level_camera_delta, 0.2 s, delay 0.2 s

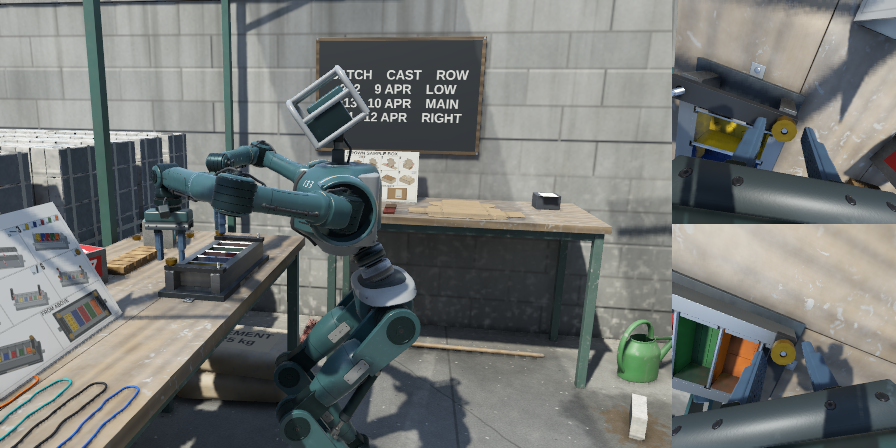R -368 369 1628, 0 100 0, -44 -1 90, 44. L -422 370 1295, 0 100 0, -100 0 4, 44. Base. Camera 475, 0 21 98, 100 -2 0

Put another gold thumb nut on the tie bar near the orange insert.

R470456552500515500500 L527443469501546500500 B500500500
